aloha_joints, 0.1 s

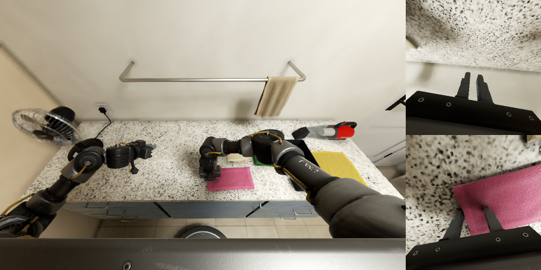R joints 62 0 -107 71 -70 -22 -20, 440 -44 269, 1 -8 -100, 4 -100 8, 46. L joints 17 44 -26 120 -48 -49 79, 534 266 462, 70 -24 -68, 33 95 0, 16. Torso joints 936. Base. Head 0 50. Camera 127 1 1041, 64 0 -77, 0 -100 0
[0.297, 0.776, -0.458, 2.092, -0.829, -0.859, 1.370, 0.14, 1.091, 0.002, -1.865, 1.241, -1.217, -0.392, -0.353, 0.42, 0.936, 0.000, 0.000, 0.000, 0.001, 0.873]

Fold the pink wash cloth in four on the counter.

[0.298, 0.776, -0.458, 2.091, -0.830, -0.860, 1.371, 0.14, 1.089, 0.020, -1.864, 1.256, -1.204, -0.394, -0.362, 0.37, 0.936, 0.000, 0.000, 0.000, 0.003, 0.873]
